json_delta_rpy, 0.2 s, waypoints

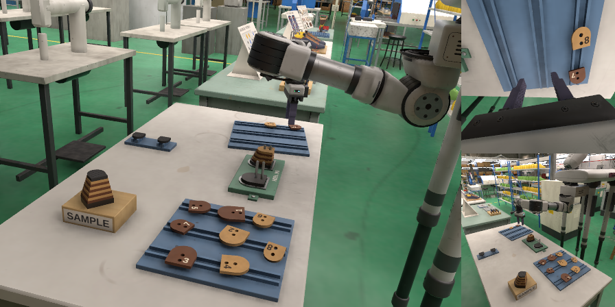R 583 -284 84, -1 0 -100, 36 -93 -1, 52. Base. Camera 345 1025 494, 29 -87 -39, -93 -35 8

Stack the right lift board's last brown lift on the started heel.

{"arm": {"position": {"x": -1.3, "y": -58.2, "z": -5.0}, "rotation": {"roll": -0.6, "pitch": -0.4, "yaw": 3.0}}, "base": {"forward": -0.2, "left": 0.1, "turn_left": 0.0}}
